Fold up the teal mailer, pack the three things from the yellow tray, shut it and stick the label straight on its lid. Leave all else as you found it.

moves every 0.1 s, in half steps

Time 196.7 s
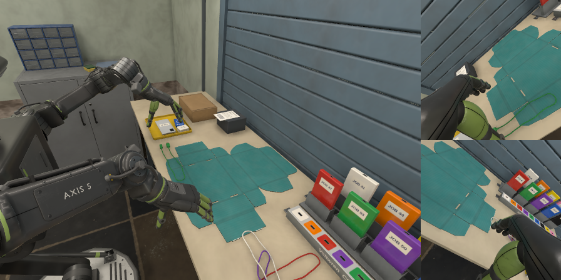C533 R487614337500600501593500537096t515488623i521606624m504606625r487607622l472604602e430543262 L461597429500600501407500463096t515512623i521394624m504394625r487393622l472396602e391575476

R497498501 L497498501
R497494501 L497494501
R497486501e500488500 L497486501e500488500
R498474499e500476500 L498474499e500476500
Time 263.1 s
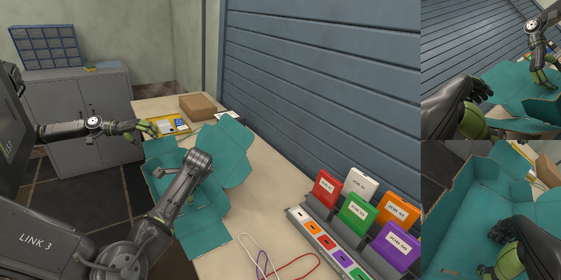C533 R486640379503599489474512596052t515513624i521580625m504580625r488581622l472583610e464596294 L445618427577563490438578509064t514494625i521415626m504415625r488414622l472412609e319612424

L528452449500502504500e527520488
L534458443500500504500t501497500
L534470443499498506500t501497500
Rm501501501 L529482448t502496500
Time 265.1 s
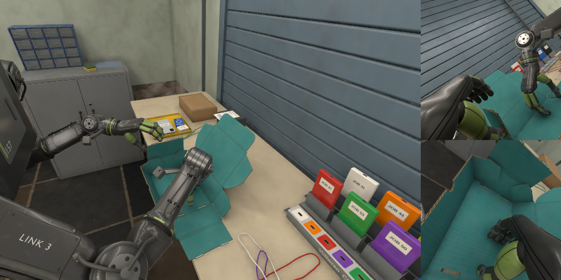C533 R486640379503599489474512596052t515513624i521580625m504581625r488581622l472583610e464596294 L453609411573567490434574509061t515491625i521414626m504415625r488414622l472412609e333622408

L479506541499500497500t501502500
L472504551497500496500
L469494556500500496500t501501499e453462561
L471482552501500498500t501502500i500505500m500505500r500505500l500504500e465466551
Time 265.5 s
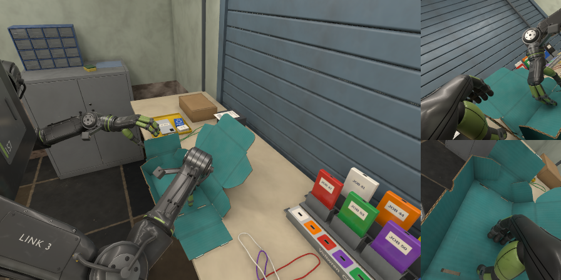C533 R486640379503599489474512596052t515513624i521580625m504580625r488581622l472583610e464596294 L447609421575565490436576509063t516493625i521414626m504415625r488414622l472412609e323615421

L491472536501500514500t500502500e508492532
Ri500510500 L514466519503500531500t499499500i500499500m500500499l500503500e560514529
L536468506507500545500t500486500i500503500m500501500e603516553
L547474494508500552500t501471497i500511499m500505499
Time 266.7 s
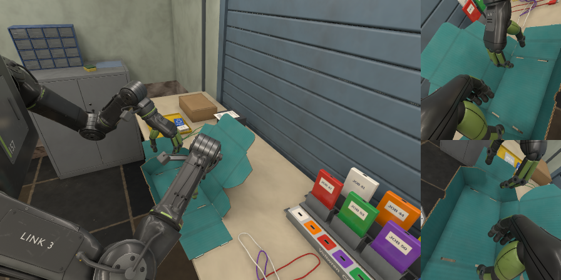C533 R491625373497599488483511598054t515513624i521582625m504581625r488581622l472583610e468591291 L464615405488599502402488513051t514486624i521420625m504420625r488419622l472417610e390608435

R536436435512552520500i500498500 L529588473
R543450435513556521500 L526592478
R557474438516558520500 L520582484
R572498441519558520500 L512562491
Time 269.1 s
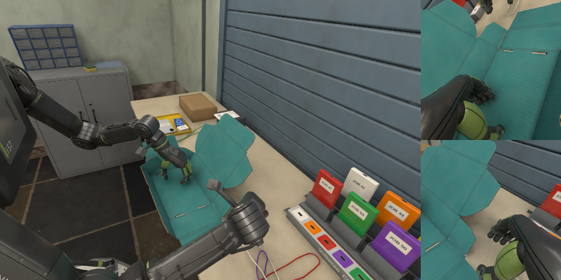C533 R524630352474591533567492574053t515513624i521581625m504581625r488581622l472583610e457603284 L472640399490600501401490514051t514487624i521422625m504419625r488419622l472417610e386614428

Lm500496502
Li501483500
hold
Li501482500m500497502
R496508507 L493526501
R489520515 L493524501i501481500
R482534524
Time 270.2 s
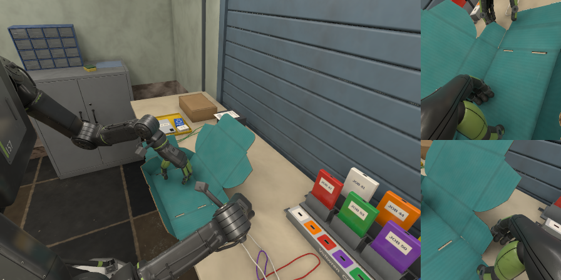C533 R516637358474591533567492574053t515513624i521581625m504581625r488581622l472583610e451608284 L472640399490599502401490514054t514487624i521418625m504418626r488419622l472417610e386614428

R458474493 Lm500499501
R457472495
R457472503e480512487 Li500489500
R456476514e481514496 Li500490500
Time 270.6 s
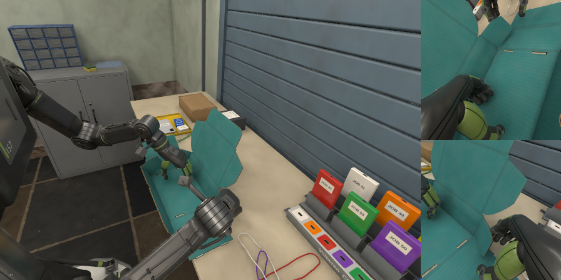C533 R507631357475591533567492574053t515513624i521581625m504581625r488581622l472583610e446610279 L472640399490600502401490514055t514487624i521415625m504419626r488419622l472417610e386614428

R457480524i501499500 Li500491500m501499501
R461486533 Li500492500
R466492541 Li500493501
R475500545 Li500494501
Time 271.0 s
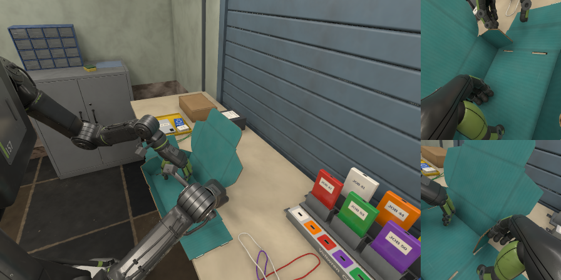C533 R498628364475591533567492574052t515513624i521580625m504581625r488581622l472583610e444613281 L472640399490600502401490514054t514487624i521415625m504419626r488419622l472417610e386614428

R482504549 Li500495500
R494496540 Li501495500
R501482523 Li501496500m500499500
R505462496500498496500i500500501 Li501497500
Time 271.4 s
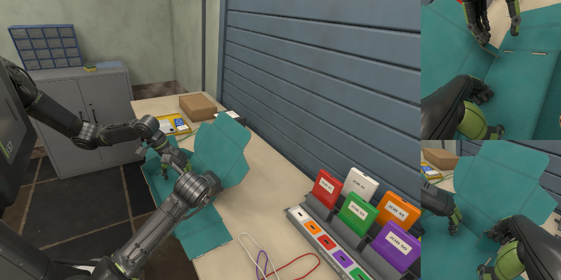C533 R496627371474591533567492574052t515513624i521579625m504581625r488581622l472583610e445613286 L472640399491600501401491514054t514487624i521416626m505420626r488419622l472417610e386614428

R503446474503494490500t500504500i500497500m500497500r500496500l500498500 Li501498500
R500438447507486474500t500512500i500488500m500488500r500488500l500489500
R491440426511480460500i500488499m500488500r500488500 Li500499501
R476460416511482456500t500510500i500495500m500490500r500494500l500490500 Li500499501m499498500
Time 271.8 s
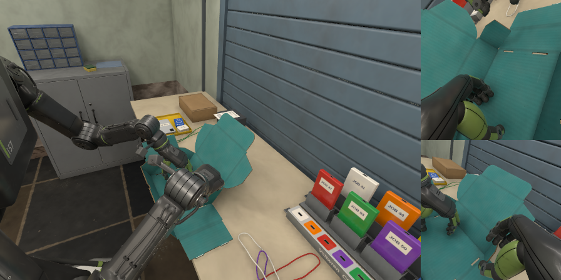C533 R496615361488593535557477579033t515522624i521570625m504571625r488571622l472573610e444611275 L473640399491600501401490514053t514487624i521416625m505420625r488419622l472417610e386614428

R461486414510486457500t500502500i500496500r500495500e420504405 Li500500501
R447512418509494464500t500502500
R439532420508500470500t500499500i499499500 Li501501501
R440548427506504476500t501512498i499495499m500496499
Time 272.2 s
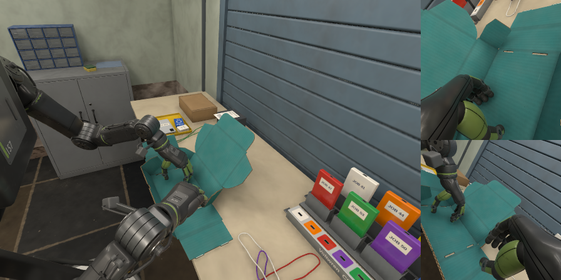C533 R486616343513590541543457580026t515526624i521566625m504566625r488567622l472569610e422611255 L473640399491600501401490514054t514487624i521417625m504419625r488419622l472417610e386614428

R445556438504504480500t500502500i500498500m500499500e369488448 Li501502501
R456564464502504488500t500511497i500493498m500497499e399494476 Lm500501500
R468566491t499496501i500502500m500502500e435502498 Li501503501
R484546505500502500500e469504506 Li501504500
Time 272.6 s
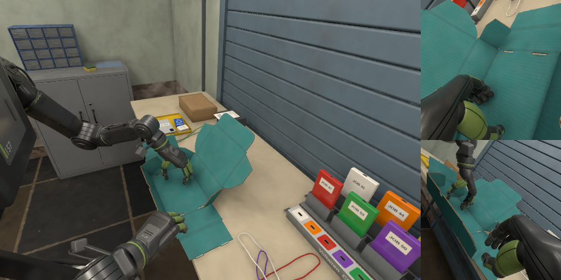C533 R477629334524587543540451577014t516534623i521562624m504564624r488566622l472569610e400610248 L472640399491600501401491513054t514487624i521417626m504419625r488419622l472417610e386614428

Rm500502501e489502503
Ri500502501 Li501505500
hold
Li501505500
Li501506500
hold
R498498503 Li501507501
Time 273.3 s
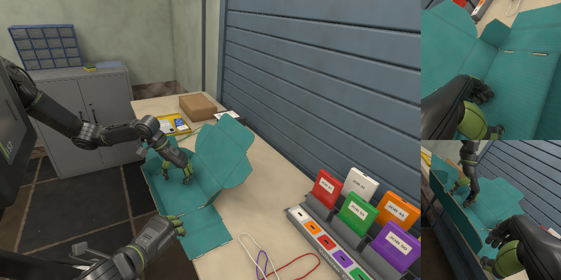C533 R476631334524587543541451577023t515528624i521566626m504566625r488566622l472569610e399610249 L473640399491600501401491513053t514487624i521418625m504420625r488419622l472417610e386614428

hold
hold
Li500507500
Li500508500
R498502512 L485526503502500513500
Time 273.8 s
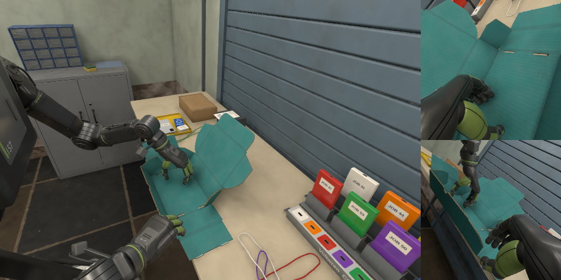C533 R476631335524587543541451577023t515528624i521566626m504566625r488566622l472569610e398610249 L473640399491600501401491513053t514487624i521418626m504420625r488419622l472417610e386614428

R488512534502500501500 L477528503501500514500
R487512552 L475530504501500514500
R502500554499496502500 L476530505i501510500
R520488546495492502500 Li501512500
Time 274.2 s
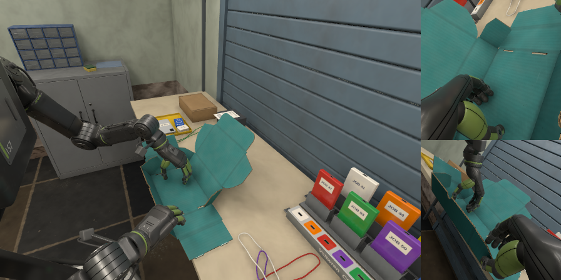C533 R475632345522588543540452578023t515528624i521566626m504566625r488566622l472569610e400615256 L472639399490599501401490513055t514487624i521414626m504420625r488419622l472417610e385614428

R532480541488488505500 Li501515499
R536478543484484507500e593510538 Li500516499
R530478549483482506500e594506545 Li500517499
R518480554483482506500t500502500 L482530504i500516499
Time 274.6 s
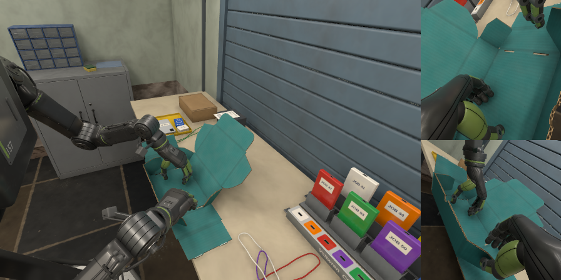C533 R482629354513593535532463587026t515525625i521566626m504566625r488566622l472569610e418617264 L472640399490599501401490513053t514487624i521417625m504420625r488419622l472417610e385614428

R505484558481484505500t500503500 Li500516499
R494488561482484504500 Li500516499
R482494557484484505500t500504499
R472500551484484505500
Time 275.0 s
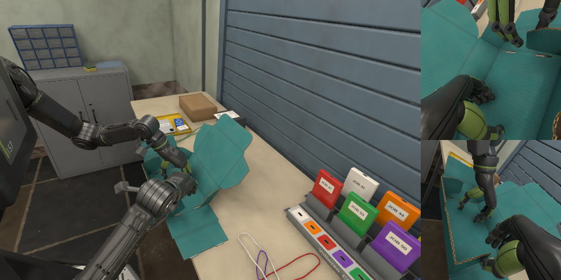C533 R480627366505597523522477595024t515527625i521566626m504566625r488566622l472569610e433617275 L471640399489599501401489513047t514487624i522428624m504422624r488419622l472417610e385614428

R463506546482484504500
R458510538483484502500 Li499503500m501496502
R459512528486486501500t501502500 Li499501501m501495502
R463512516487490502500 Li499499501m501494502
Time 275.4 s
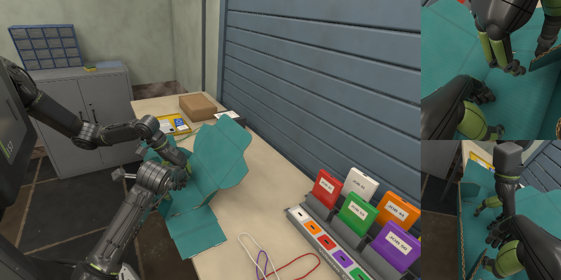C533 R471630373502599511512489599022t514529624i521566626m504566625r488566622l472569610e438616283 L471640399488599501402488513046t514487624i521429624m504422624r488419622l472417610e386614428

R473508508492492502500t501501500 Li499497501
R489500503 Li499495501m500494502
R514488496505504498500t501500500 Li499494501m500494503
R532476488512512500500t501499500 Li499493502m500494503
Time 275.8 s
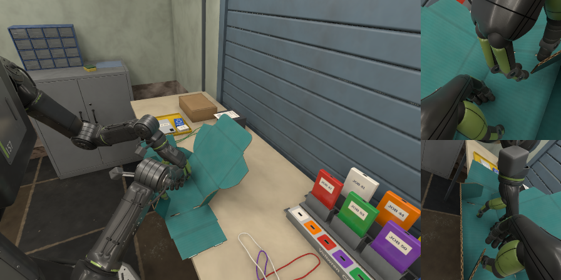C533 R471629372502599512512488599022t515529624i521566626m504566625r488566622l472569610e439616284 L471640399488599501402488513048t515487624i521427625m504421624r488419622l472417610e386614428

R538464480514514499500e497498485 Li499491501
R539456471515512497500t501499500e498496478 Li499490501m500494503
R534454459514512496500t500499500e497494469 Li500489501
R525458447518512496500t500490500i500509500m500509500r500509500l500509500e481496453 Li500488501m501494503
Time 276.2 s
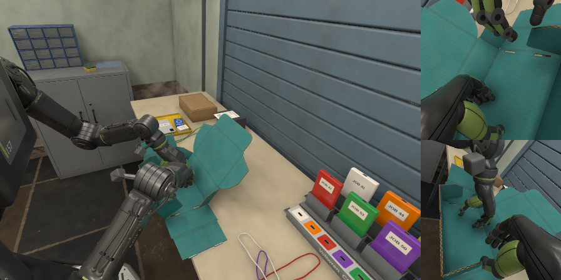C533 R479619365505597523521477595024t515527624i521567626m504566625r488567622l472569610e438615279 L471640399488599501402488513048t515487624i521426625m504420624r488419622l472417610e385614428

R513470439529514493500t500480500i500519500m500517500r500516500l500517500e444504432 Li500486501
R501482432543514489500m500517500e401510419 Li500485501
R490494428553516484500r500511500l501508499e361510420 Li499484501
R487502429554516482500l500504499e351502435 Li499483500m500494503
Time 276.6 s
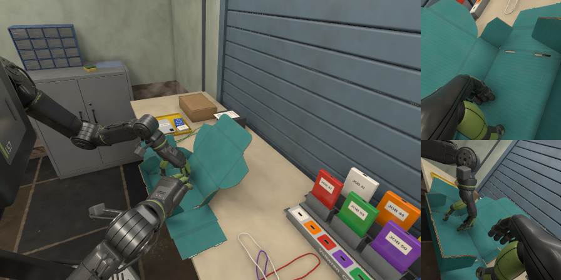C533 R478615351518584552526445579061t515509624i521585626m504585626r488584622l473586609e418617263 L470640399488599502402488513050t515487624i521425625m504419625r488419622l472417610e385614428

R490504444544514486500e379496462 Li499482500
R496506461531512490500m500501500l500502500e419496485 Li500483500m500495503
R503506483516508495500e459498495 Li500485500
R504504497504502500500e488500500 Lm500496503
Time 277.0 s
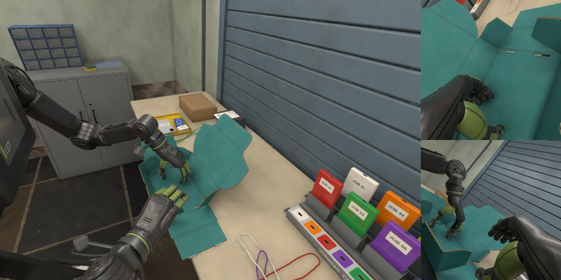C533 R477615344528570566527429565062t515508624i521585626m504585625r488586622l473589609e399616257 L470640399489599502402489513053t515487624i520420625m504418625r488419622l472417610e385614428

Li501485500
Lm500496503
R503500502
Lm500496502
R502512492503502499500 L492530502i501488499
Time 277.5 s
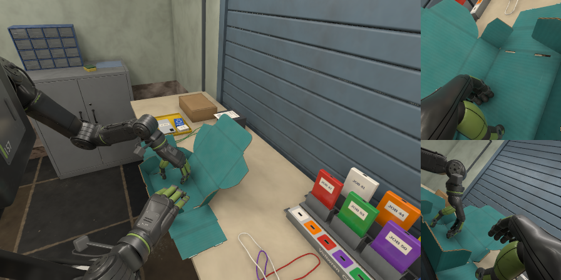C533 R477616343527570566527429565062t515508624i521585626m504586625r488586622l473588609e399616258 L470639399489599502401489513053t514487624i521418626m504419626r488419622l472417610e385614428

R500530479509506496500
R498552462516512493500 L492528502i501489499
R498570451519516490500 Li501491500
R501578457517512491500
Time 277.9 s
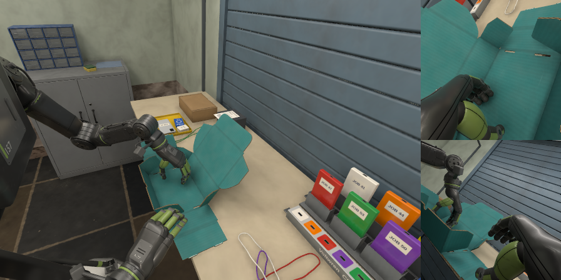C533 R477628334537560571528420553062t515508624i521585626m504586625r488586622l473588609e386617264 L470639399489599502402489513055t514487624i521415625m504419626r488419622l472417610e385614428

R510574478510508494500e481514542 Li501494500
R521562496e515510515 Li501495500m500497501
R528552507e531508506 Li501496500
R538532514e539510508 Li501497500m499498501
